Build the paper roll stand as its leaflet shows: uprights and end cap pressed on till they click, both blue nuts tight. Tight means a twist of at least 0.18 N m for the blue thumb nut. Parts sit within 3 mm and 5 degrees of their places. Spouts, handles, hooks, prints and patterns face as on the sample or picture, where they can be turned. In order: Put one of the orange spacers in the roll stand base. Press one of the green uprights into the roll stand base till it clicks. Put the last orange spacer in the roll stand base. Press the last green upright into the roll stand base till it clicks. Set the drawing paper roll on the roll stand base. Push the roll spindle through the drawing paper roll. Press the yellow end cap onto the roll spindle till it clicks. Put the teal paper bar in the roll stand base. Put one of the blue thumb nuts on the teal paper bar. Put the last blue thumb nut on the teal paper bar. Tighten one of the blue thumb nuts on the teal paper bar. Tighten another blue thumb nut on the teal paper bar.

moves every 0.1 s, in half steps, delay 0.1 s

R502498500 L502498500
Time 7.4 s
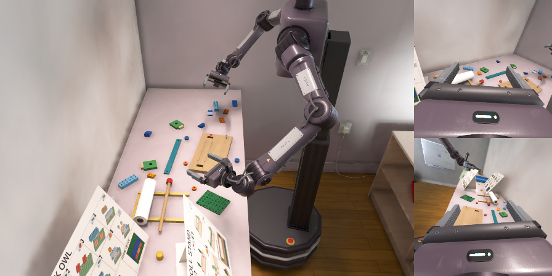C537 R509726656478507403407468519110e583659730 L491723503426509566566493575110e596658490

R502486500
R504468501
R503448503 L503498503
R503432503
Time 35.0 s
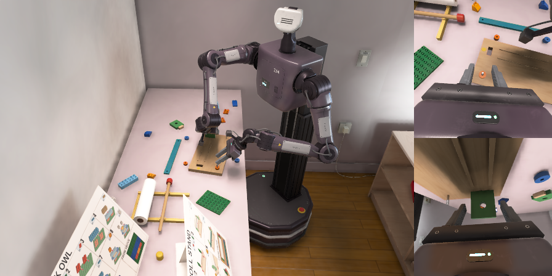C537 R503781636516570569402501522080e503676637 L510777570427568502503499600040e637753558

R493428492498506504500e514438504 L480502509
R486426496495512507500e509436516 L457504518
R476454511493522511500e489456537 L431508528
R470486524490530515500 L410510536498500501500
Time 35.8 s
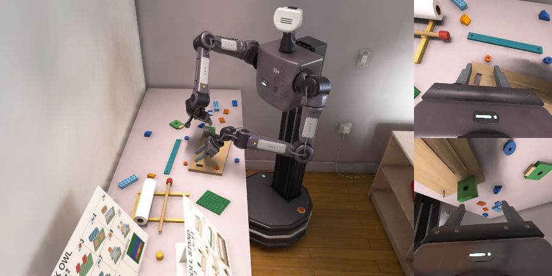C537 R493767641523580555415490551085e498659653 L481781581427568502503500600050e611756561

R471500530493534511500 L440538521e442488512
R472500528493536511500 L467554507e470494508
R472500528493538508500e481514564 L487552501
R472500528494538506500 L497536499
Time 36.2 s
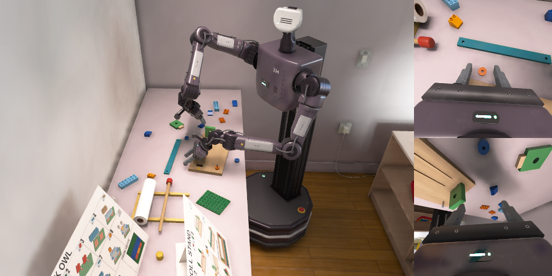C537 R485767648531586541436487575085e492660672 L469791584427568502503500600050e598754564

R472500528494536506500 L502518499
R472500528492536507500
R471500526492536507500
R469500527494536506500 L503498501
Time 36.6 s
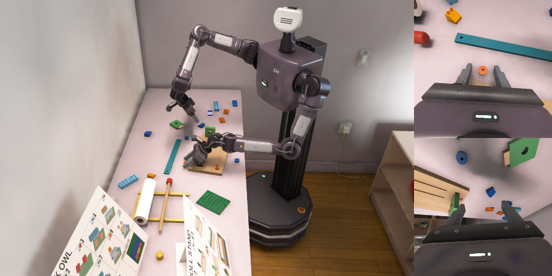C537 R478768654537589527460489591085e490662686 L469794584427568502503500600050e598754564

R469498527494536506500
R471498526494538506500
R470500524495538507500
R471500526494536506500
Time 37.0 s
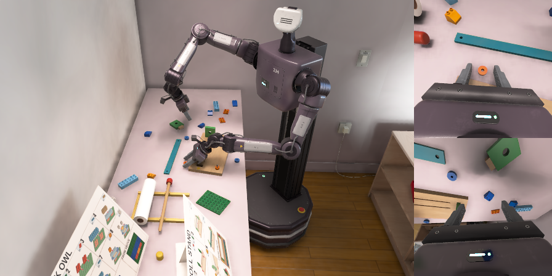C537 R472768659538591513484492598085e491664695 L469794585427568502503500600050e598754564

R469500527494536506500
R468504525493536504500e505528545
R472508523495538503500e504534539
R473510525496538500500e505530532
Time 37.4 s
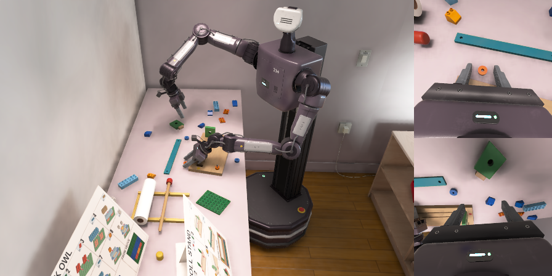C537 R464769666537593497516497599085e492670709 L469794585427568502503500600050e598754564

R474514522495536499500
R474518519494536497500
R477522520494538494500e500540516
R477524520493536492500e498538508
